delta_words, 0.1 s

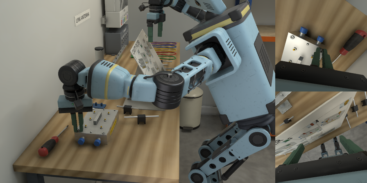R 85 334 1401, 0 100 0, 43 0 90, 110. L -213 530 870, 0 100 0, -99 0 -10, 9. Base. Camera 1468, 0 41 91, 100 1 0

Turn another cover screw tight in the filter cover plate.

R right 0 L away 1 cw 27 close 8
